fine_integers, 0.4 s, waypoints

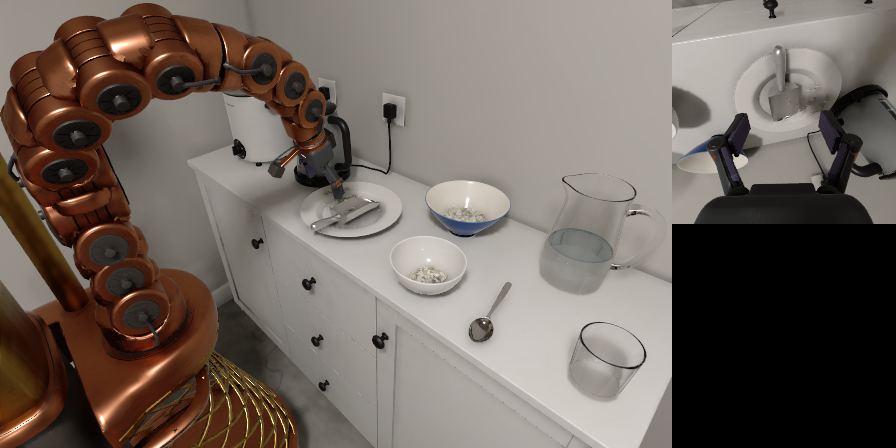R 488 -78 147, 32 15 -94, 5 98 17, 86. Camera 12 -690 570, 52 64 -57, 74 -66 -7
48805,-7845,14661,1033,28120,2325,8625

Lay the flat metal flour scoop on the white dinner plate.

48490,-7917,16471,1023,28198,2333,9594
